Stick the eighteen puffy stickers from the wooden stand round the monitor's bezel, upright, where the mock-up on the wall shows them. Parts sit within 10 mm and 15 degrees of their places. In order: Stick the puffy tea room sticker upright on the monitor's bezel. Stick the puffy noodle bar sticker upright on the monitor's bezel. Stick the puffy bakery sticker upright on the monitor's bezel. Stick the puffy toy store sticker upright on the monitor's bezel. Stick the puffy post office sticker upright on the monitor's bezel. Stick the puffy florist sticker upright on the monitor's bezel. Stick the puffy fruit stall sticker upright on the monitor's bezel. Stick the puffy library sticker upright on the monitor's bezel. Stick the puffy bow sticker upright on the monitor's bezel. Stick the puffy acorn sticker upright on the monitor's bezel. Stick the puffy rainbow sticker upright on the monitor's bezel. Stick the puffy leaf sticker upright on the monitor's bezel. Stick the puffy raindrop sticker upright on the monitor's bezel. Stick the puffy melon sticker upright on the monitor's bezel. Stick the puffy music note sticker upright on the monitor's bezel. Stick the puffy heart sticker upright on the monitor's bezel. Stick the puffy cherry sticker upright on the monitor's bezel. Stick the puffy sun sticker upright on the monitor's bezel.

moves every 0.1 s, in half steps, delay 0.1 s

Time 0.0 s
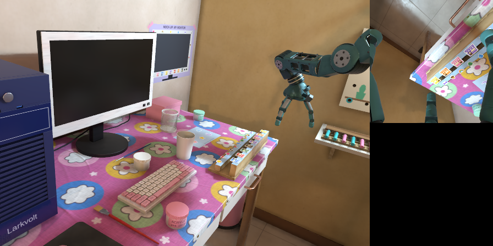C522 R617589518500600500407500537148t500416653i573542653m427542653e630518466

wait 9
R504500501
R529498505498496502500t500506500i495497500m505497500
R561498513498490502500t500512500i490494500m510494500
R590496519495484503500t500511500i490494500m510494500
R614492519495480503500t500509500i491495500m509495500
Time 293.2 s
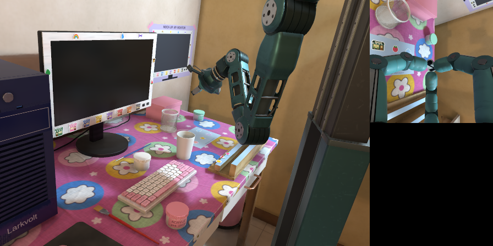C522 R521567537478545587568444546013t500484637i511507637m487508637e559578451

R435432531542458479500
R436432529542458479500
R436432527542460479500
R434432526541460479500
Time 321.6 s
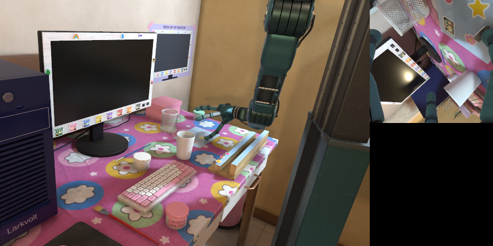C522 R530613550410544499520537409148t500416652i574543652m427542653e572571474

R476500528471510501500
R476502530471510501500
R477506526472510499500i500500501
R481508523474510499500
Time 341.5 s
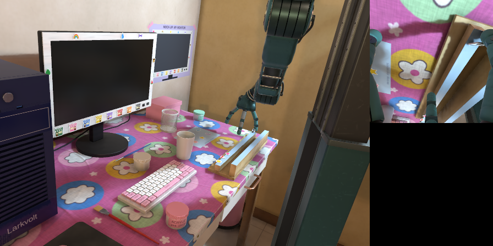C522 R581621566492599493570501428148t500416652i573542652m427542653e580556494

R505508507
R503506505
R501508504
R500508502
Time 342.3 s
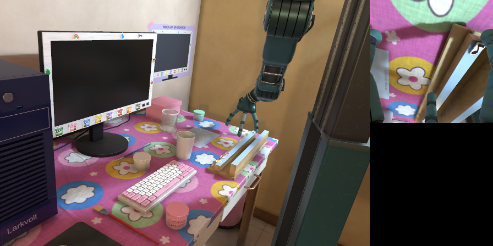C522 R582625567492599494570501428148t500416652i573542652m427542653e581553496

R500508500
R500506500
hold
hold
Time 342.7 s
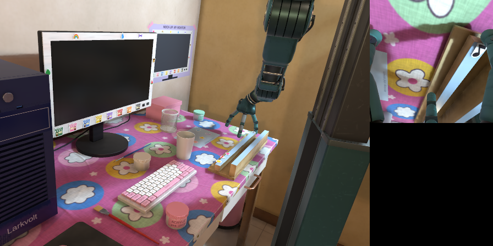C522 R582626567492599494570501428148t500416652i573542652m427542653e581552497

hold
R502500502
R503500505
R505498507
R503498507
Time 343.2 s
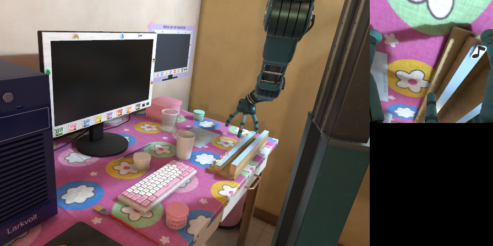C522 R582626568492599493570501428148t500416652i573542652m427542653e582551498

R503498505
hold
hold
hold
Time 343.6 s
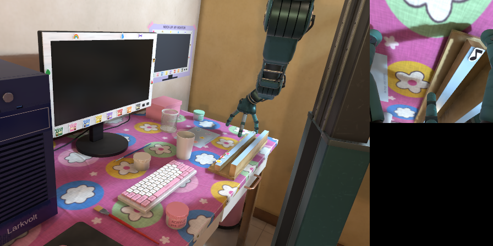C522 R583626569492599494570501428148t500416652i573542652m427542653e582550499

R500488502t500506500i495497500m505497500
R501476504t500512500i490494500m510494500
R503462505t500512500i490494500m509495500
R502452500t500509500i491495500m509495500
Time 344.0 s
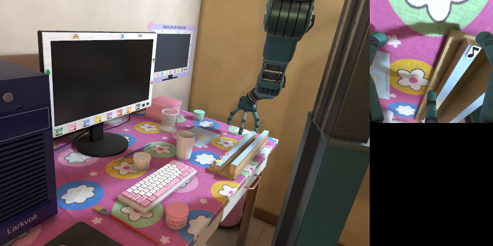C522 R583621570492599494570501428131t500427653i564537653m436537653e582551499

R500446498500498500500t500506500i491495500m509495500
R503448494500496500500t500504500i490494500m509495500
R507456495500494498500t500505500i491495500m509495500
R513464496500492498500t500507500i490494500m509495500
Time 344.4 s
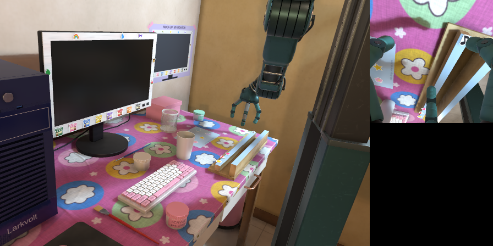C522 R584610569493600494572501430109t500434653i553530653m446531653e582552497

R518468499502490498500t500508500i490494500m509495500
R524472500502488498500t500508500i490494500m509495500
R526478501503486496500t500508500i490494497m509495500
R526482501503484496500t500508500i490494492m510494495
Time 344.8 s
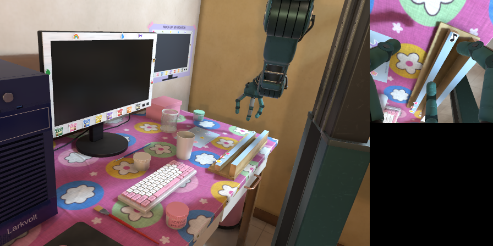C522 R589604569495600496578501437085t500444653i541523652m457525653e584551498

R527486499503484496500t500508500i490494488m510494490
R527490499505484497500t500509499i489494487m510494486
R527494499505486497500t500512493i490494491m510494488
R525496498502486498500t500512489i491495496m510494493
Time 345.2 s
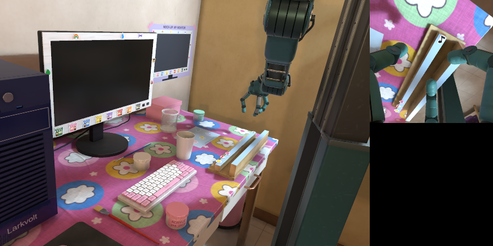C522 R595602569498600498585501447055t500456651i526515638m471517639e587548499

R522498500502488498500t500511487i492495499m509495497
R518500499502490498500t500512490i495497499m509495499
R514500501502492498500i495497500m505497500
R510500500500494498500t500507498m504498500
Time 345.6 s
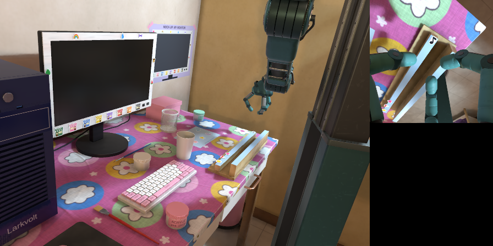C522 R599602569499600500589501454031t500471637i519511636m481511636e590546500

Rt500505500
Rt500505500m502499500
Rt500506500
Rt500503499i497498498m503498498
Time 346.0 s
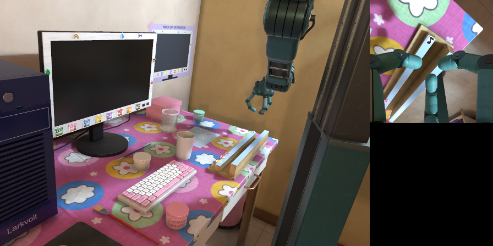C522 R600602569500600500589500455024t500478637i517510637m483510637e590545500

R500502500t500502500i499500500m501500500
R500510500t500502499i497498498m503498498e500512498
R500524500t500506497i493496495m507496496e500528498
R500540500t500501501i501501501m499501501e500542498
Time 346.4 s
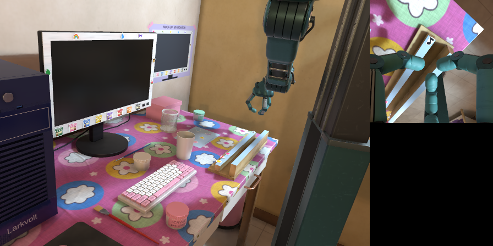C522 R600605569500600500589500455015t500482635i513507634m487507634e590548500

R500550500t500499501i503502502e500546498
R500552500t500498502e500546498
R500546500e500546498
R500532500e500542500
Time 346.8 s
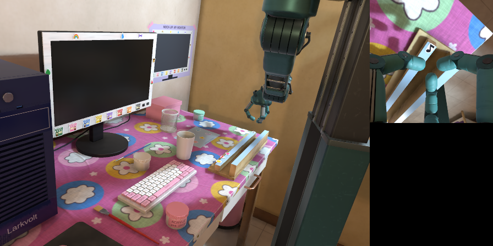C522 R600616569500600500589500455020t500481637i516509636m484509636e590558500

R500514500
R500502500
hold
hold
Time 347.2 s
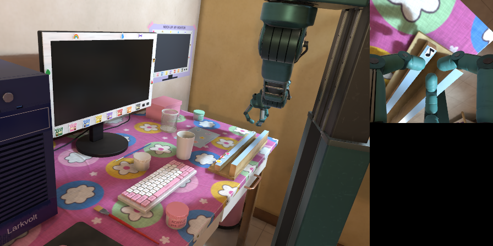C522 R600617569500600500589500455020t500481637i516509636m484509637e590561500

hold
R500488500500498500500
R502482500498498502500
R502510500
R500544500502500500500
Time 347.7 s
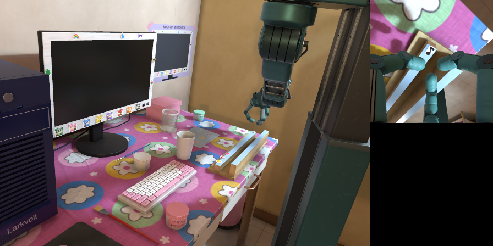C522 R600616569499600499590500456020t500481637i516509636m484509637e591559501

R498552500502500498500
R498540500502502498500
R498522500
R500508498
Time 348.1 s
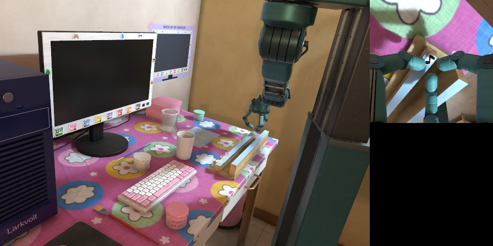C522 R600625569500600500589500455020t500481637i516509636m484509637e590561500

hold
hold
R500508500
R500516500
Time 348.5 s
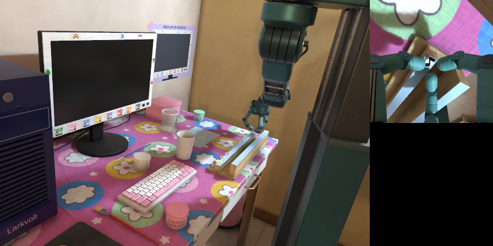C522 R600626569500600500589500455020t500481637i516509636m484509637e590561500

R502516500
R502510500
hold
R500502500
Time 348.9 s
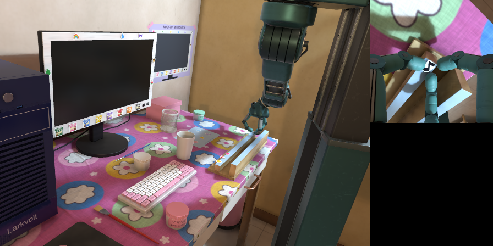C522 R600629569500600500589500455020t500481636i516509636m484509636e591560501

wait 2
R500498500
R500494500
R500496500
R500502498
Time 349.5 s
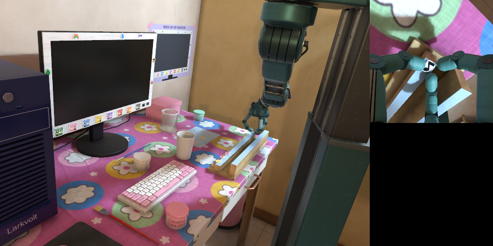C522 R600628569500600500589500455020t500481637i516509636m484509637e591560501

hold
hold
hold
R500496502
hold
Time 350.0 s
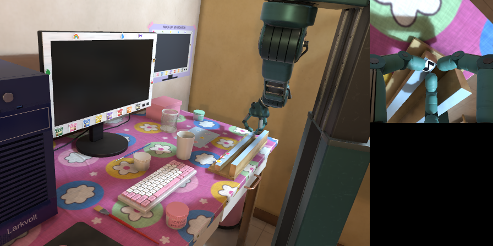C522 R600628569500600500589500455020t500481637i516509636m484509637e591560501

hold
R500502498
hold
R500502500
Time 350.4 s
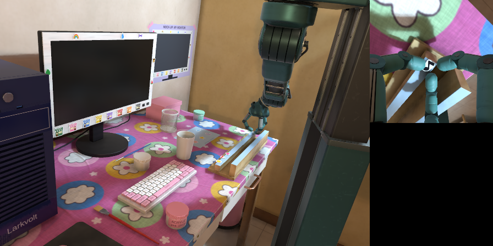C522 R600628569500600500589500455020t500481637i516509636m484509637e591560500

hold
hold
R500496500
R500494500
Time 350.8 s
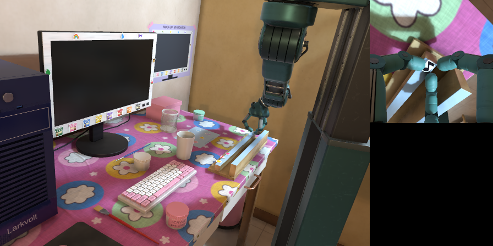C522 R600628569500600500589500455020t500481637i516509636m484509637e591560501

R500498498
R500504498
hold
hold
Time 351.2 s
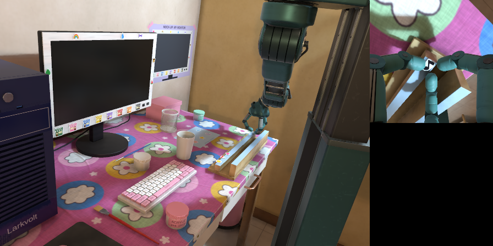C522 R600628569500600500589500455020t500481637i516509636m484509637e591560500

hold
Rt500503500i498499500m502499500
Rt500506500i496498500m504497500
hold
Rt500500499i496498500m505497500
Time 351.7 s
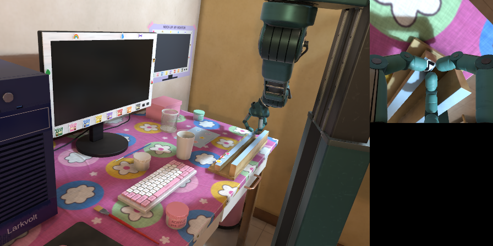C522 R600628569500600500589500455014t500485637i513508636m487507637e591560501

Rt500499499i496498500m502499500
R500500500i496498500m500500499
Ri496498500
Ri496498500
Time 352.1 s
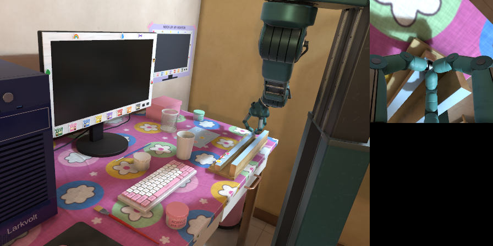C522 R600628569500600500589500455011t500484637i509505636m488507637e591560501

Ri496498500
Rt500501500i500500499m501499500
Rt500503499i499499498m503498498
hold
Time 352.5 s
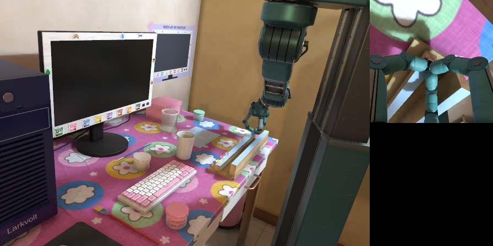C522 R600628569500600500589500455008t500485636i506504635m488507636e591560501

hold
Rt500502499i499499500
Rm501499500
R502500498
Rt500502499
Ri499499500
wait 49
Rt500500499i503502500m499501500
Rt500497500i509505501m495503501
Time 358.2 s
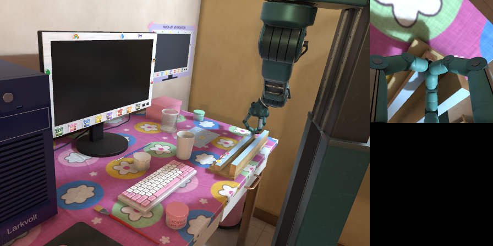C522 R600628569500600500589500455004t500485636i505503635m490506635e591560501

Rt500495500i512507501m493504501
hold
hold
hold
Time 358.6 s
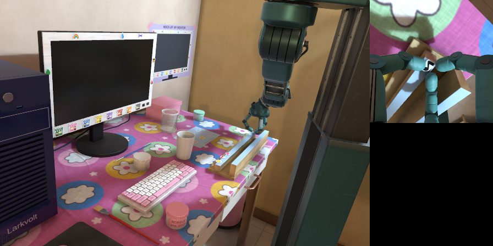C522 R600628569500600500589500455021t500481636i516509636m484509636e591560501

hold
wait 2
R500496500t500501500i499500500m501500500
R500488500
R500468500498498500500
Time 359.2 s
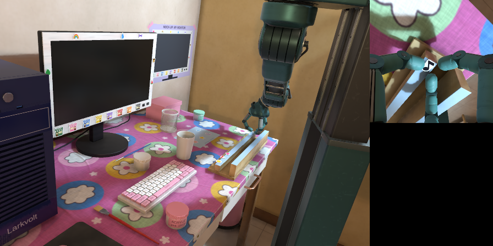C522 R600628569500600500589500455022t500481636i517510636m483510636e591560500

R500448502498498502500
R500436502498498502500
R500444498
R500492498
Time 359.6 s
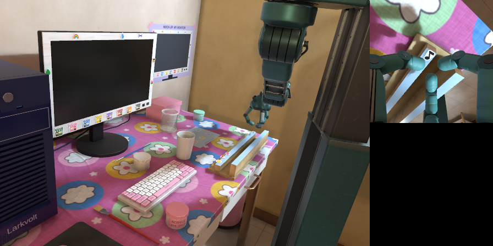C522 R600616569499600499590500456021t500481636i516510636m484509636e591559501

R498544500500502500500
R498558500502502498500
R498546498
R500524498
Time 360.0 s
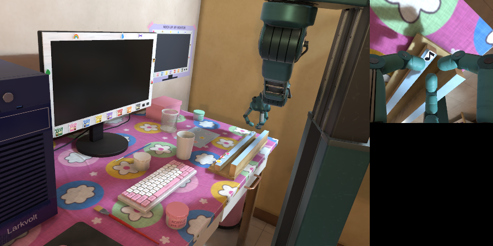C522 R600624569500600500589500455021t500481636i516510636m484509636e590560500

hold
hold
hold
R500508500
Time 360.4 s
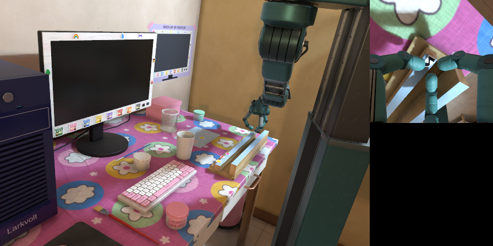C522 R600625569500600500589500455021t500481636i516510636m484509636e591560500

R500516502
R500516502
R500510502
R500506500
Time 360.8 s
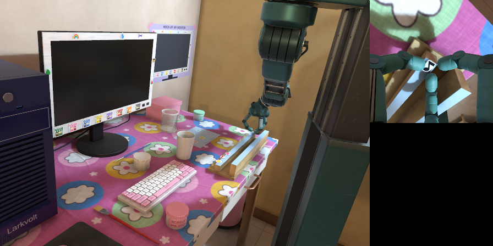C522 R600628569500600500589500455021t500481636i516510636m484509636e591559501

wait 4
R500502498
hold
hold
R500498498t500500501
R500494498
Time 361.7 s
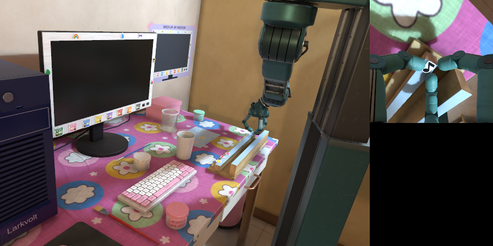C522 R600629569500600500589500455021t500481636i516510636m484509636e591559501

R500496500
R500500502
R500502502
hold
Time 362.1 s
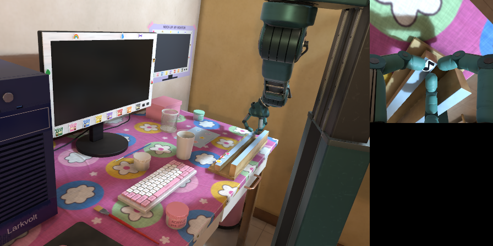C522 R600628569500600500589500455021t500481637i516510636m484509636e591559501

hold
R500498498t500500499
R500496498
R500498500
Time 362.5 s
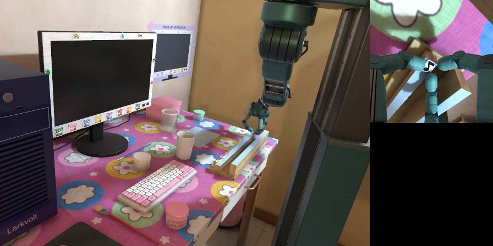C522 R600628569500600500589500455021t500481636i516510636m484509636e591560501

R500502500
hold
hold
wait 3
R500498502
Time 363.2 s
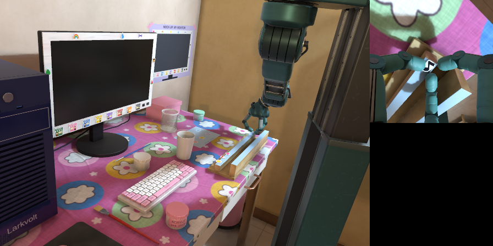C522 R600628569500600500589500455021t500481636i516510636m484509636e591560501

hold
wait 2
R500498498
hold
hold
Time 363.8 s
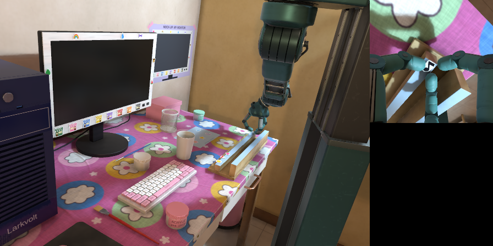C522 R600628569500600500589500455021t500481636i516510636m484509636e591560501

R500502500
hold
hold
hold
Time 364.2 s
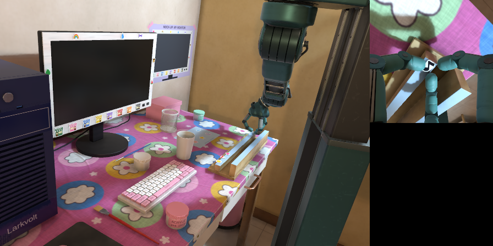C522 R600628569500600500589500455021t500481636i516510636m484509636e591559501

Rt500504500i496498500m504498500
hold
Rt500504500i496498500m504498500
Rt500499500i496498500m504498500
Ri496498500m501500500
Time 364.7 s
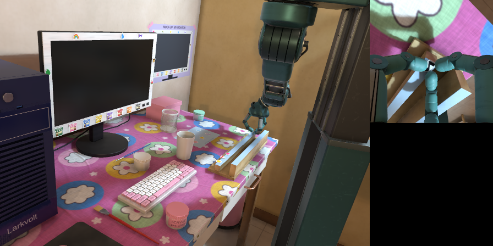C522 R600628569500600500589500455013t500484637i512507636m487507637e591559501

Rt500500499i499500500
Rt500503499i498499498m503498498
hold
Rm503498498
hold
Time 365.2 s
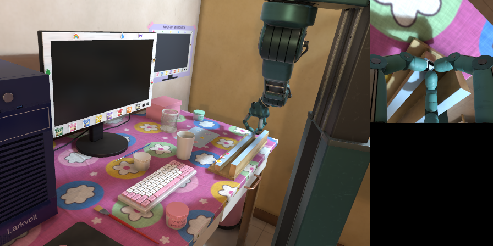C522 R600628569500600500589500455013t500484636i512507637m488507637e591559501

hold
Rt500501499i499499499m502499499
Rt500500499i500500501m501500500
Rt500499500i501501500m499501500
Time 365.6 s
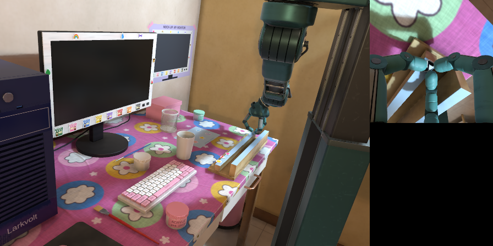C522 R600628569500600500589500455013t500484637i512507636m488507637e591559501

Rt500498500i502501500m498501500
Rt500498500i502501500
Rt500499500i503502500m498501500
hold
Rt500501500
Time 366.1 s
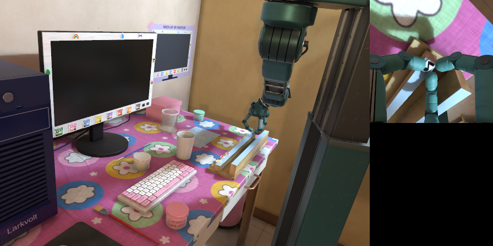C522 R600628569500600500589500455018t500482636i514508637m486508637e591559501

hold
hold
R498498500
hold
R498500500
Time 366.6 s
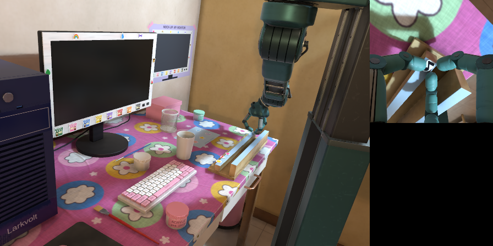C522 R600628569500600500589500455018t500483636i515509637m485509637e591560501

R500502500
hold
R500500500
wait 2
Rt500505500i496497500m505497499
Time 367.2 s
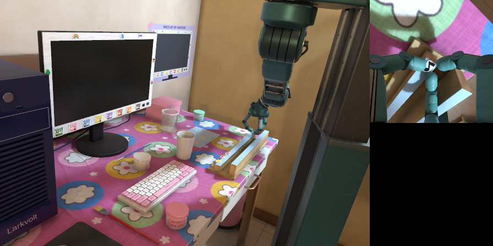C522 R600628569500600500589500455018t500483636i515509637m485509637e591560501

hold
Rt500505500i495497500m505497500
R500500500500502498500t500500499i498499499m500500499
R500502500t500502498i497498497m504498497
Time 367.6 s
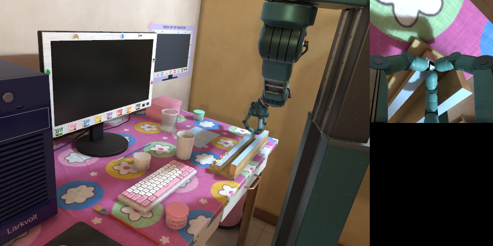C522 R600628569500600500589500455013t500485638i512507638m487507638e590560501

R500502500500500500500
hold
hold
R500496500
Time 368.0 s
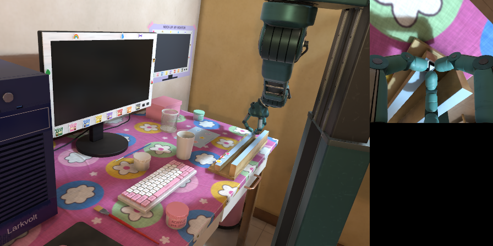C522 R600628569500600500589500455013t500485637i512507637m487507637e590560501

R500488500502500500500
R496468499506496503500
R488444500511492508500
R470424498518488513500
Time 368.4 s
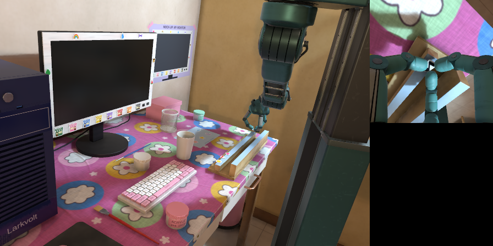C522 R599621569498600504590504458013t500485637i512507637m487507637e590563498

R445414498525484517500
R423418498529480520500
R407422499530476522500
R401426498530476522500
